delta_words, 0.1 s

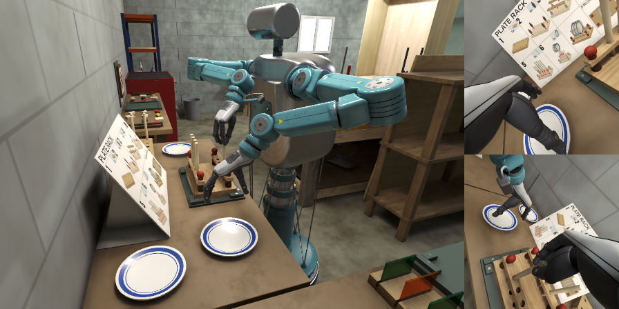R -22 325 887, -3 100 -1, -65 -3 -76, 3, tips 15 38 124, 24 55 125, 6 57 125. L -10 411 671, 0 100 0, 95 0 32, 96, tips 15 12 123, 21 -106 124, 4 -106 125. Base. Camera 516, 0 39 92, 100 -1 0

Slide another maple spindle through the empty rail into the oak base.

R down 5 close 3t500509497i499497499m500494497 L right 0 B500500500
